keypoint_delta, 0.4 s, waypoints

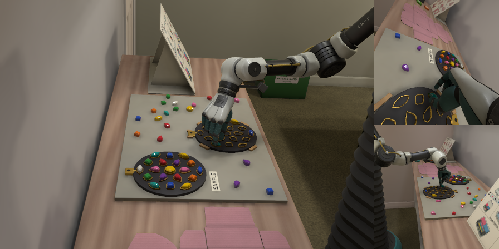R 142 661 1109, 0 100 0, -49 0 -87, 11, tips 15 28 124, 15 65 125, 6 42 73, -10 40 66, -21 39 59. Base. Camera 1510, 3 49 87, 100 -6 0

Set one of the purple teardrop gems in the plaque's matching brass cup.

R584489428508501500492500501t500497500i500503500m500501501r500500501l500500500 B500500500
